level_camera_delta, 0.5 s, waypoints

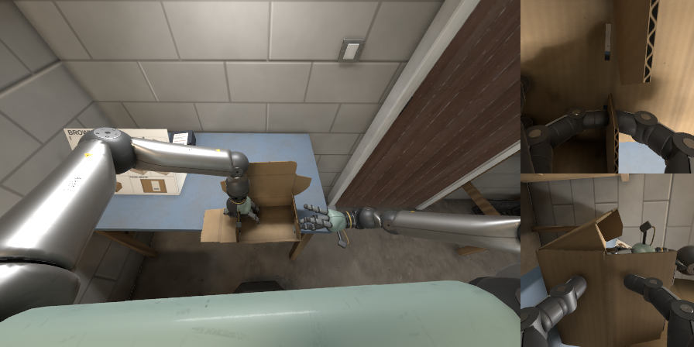R 161 629 253, -99 16 -3, -16 -99 -5, 37, tips 0 -31 145, 23 102 129, 0 24 145, -23 102 129. L -87 687 308, -6 100 -2, -100 -6 -1, 0, tips 0 11 129, 23 -80 144, 0 -5 130, -23 -84 142. Base. Head -3 52. Camera 706, 0 79 62, 100 0 0

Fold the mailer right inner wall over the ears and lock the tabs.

R488505500502501459507t500500500i500501499m500505502r500500500 L499513500501498509500t500490495i500502501m500516489r500505503 B500500500 E499499
